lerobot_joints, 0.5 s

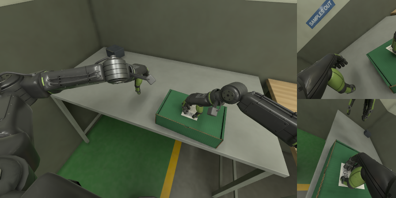R joints 71 28 -79 84 84 -54 -17, 529 -17 98, 0 1 -100, 37 93 1, 26, tips 15 26 124, 21 67 125, 4 67 125, -13 68 122, -28 69 109. L joints 75 60 -74 123 39 -73 66, 521 221 215, 26 0 -97, -97 1 -26, 70, tips 15 -4 125, 21 -89 125, 4 -89 125, -13 -90 122, -28 -92 108. Torso joints 426. Base. Head 21 46. Camera 99 30 596, 65 25 -72, 36 -93 0
{"right_j1.pos": 71.4, "right_j2.pos": 27.9, "right_j3.pos": -78.7, "right_j4.pos": 84.1, "right_j5.pos": 84.0, "right_j6.pos": -54.0, "right_j7.pos": -17.5, "right_grip.pos": 27, "right_thumb_x.pos": 14.8, "right_thumb_y.pos": 26.2, "right_thumb_z.pos": 124.3, "right_index_x.pos": 20.9, "right_index_y.pos": 67.0, "right_index_z.pos": 125.3, "right_middle_x.pos": 4.4, "right_middle_y.pos": 67.1, "right_middle_z.pos": 125.0, "right_ring_x.pos": -12.9, "right_ring_y.pos": 67.6, "right_ring_z.pos": 121.6, "right_little_x.pos": -27.8, "right_little_y.pos": 69.3, "right_little_z.pos": 109.2, "left_j1.pos": 75.0, "left_j2.pos": 59.5, "left_j3.pos": -73.6, "left_j4.pos": 122.9, "left_j5.pos": 38.6, "left_j6.pos": -72.7, "left_j7.pos": 66.2, "left_grip.pos": 73, "left_thumb_x.pos": 14.6, "left_thumb_y.pos": -4.1, "left_thumb_z.pos": 124.7, "left_index_x.pos": 21.1, "left_index_y.pos": -89.3, "left_index_z.pos": 125.3, "left_middle_x.pos": 4.3, "left_middle_y.pos": -88.9, "left_middle_z.pos": 124.9, "left_ring_x.pos": -12.6, "left_ring_y.pos": -89.9, "left_ring_z.pos": 121.8, "left_little_x.pos": -27.9, "left_little_y.pos": -91.9, "left_little_z.pos": 108.3, "t1.pos": 425.9, "forward.pos": 0.0, "left.pos": 0.0, "turn_left.pos": 0.0, "pan.pos": 20.9, "tilt.pos": 45.8}

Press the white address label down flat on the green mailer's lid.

{"right_j1.pos": 72.3, "right_j2.pos": 28.2, "right_j3.pos": -78.0, "right_j4.pos": 84.8, "right_j5.pos": 84.5, "right_j6.pos": -55.3, "right_j7.pos": -16.6, "right_grip.pos": 26, "right_thumb_x.pos": 14.2, "right_thumb_y.pos": 27.2, "right_thumb_z.pos": 124.4, "right_index_x.pos": 20.8, "right_index_y.pos": 67.2, "right_index_z.pos": 125.3, "right_middle_x.pos": 3.9, "right_middle_y.pos": 66.8, "right_middle_z.pos": 125.1, "right_ring_x.pos": -12.9, "right_ring_y.pos": 67.5, "right_ring_z.pos": 121.6, "right_little_x.pos": -27.7, "right_little_y.pos": 69.2, "right_little_z.pos": 109.2, "left_j1.pos": 75.0, "left_j2.pos": 59.5, "left_j3.pos": -73.6, "left_j4.pos": 122.9, "left_j5.pos": 38.6, "left_j6.pos": -72.8, "left_j7.pos": 66.2, "left_grip.pos": 73, "left_thumb_x.pos": 14.7, "left_thumb_y.pos": -4.0, "left_thumb_z.pos": 124.7, "left_index_x.pos": 21.1, "left_index_y.pos": -89.5, "left_index_z.pos": 125.3, "left_middle_x.pos": 4.3, "left_middle_y.pos": -88.9, "left_middle_z.pos": 125.0, "left_ring_x.pos": -12.5, "left_ring_y.pos": -90.0, "left_ring_z.pos": 121.8, "left_little_x.pos": -27.8, "left_little_y.pos": -91.9, "left_little_z.pos": 108.5, "t1.pos": 425.8, "forward.pos": 0.0, "left.pos": 0.1, "turn_left.pos": 0.0, "pan.pos": 21.0, "tilt.pos": 45.8}
